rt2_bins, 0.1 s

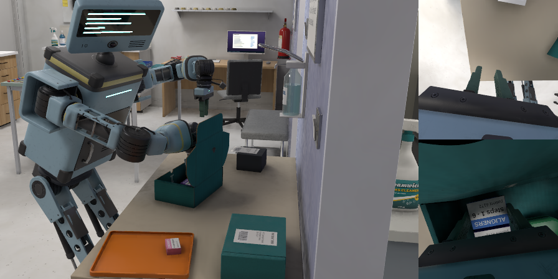R 492 53 23, 31 -2 -95, -5 -100 0, 74. L 335 400 214, -1 0 -100, 0 -100 0, 28. Base. Camera 1147 -1440 672, -38 88 -28, 92 39 1

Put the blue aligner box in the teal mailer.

0 128 128 128 128 128 128 49 128 128 128 128 128 128 189 128 128 128
